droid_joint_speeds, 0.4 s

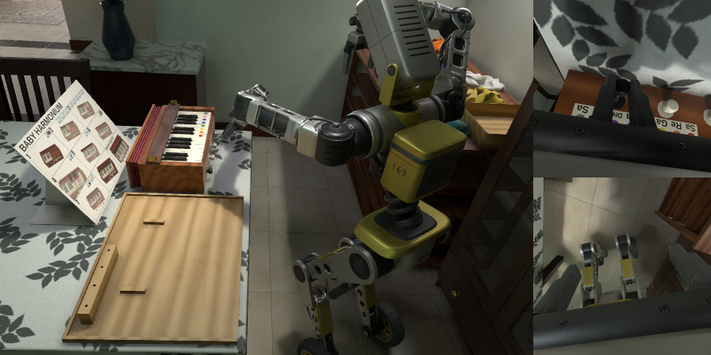R joints 141 39 -110 102 -50 96 -122, 370 -162 334, 0 0 -100, 0 -100 0, 110. L joints 88 18 -109 62 -117 82 -71, 616 224 41, 31 49 -82, -85 53 0, 17. Torso joints 329. Base. Camera -540 835 824, 65 -46 -60, -54 -84 6

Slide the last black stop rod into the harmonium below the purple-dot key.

[0.00, 0.00, 0.00, 0.00, 0.00, 0.00, 0.00, 0.00, 0.00, 0.00, 0.00, -0.01, 0.00, -0.01, -0.01, 1.00, 0.000, 0.000, 0.000, 0.000]
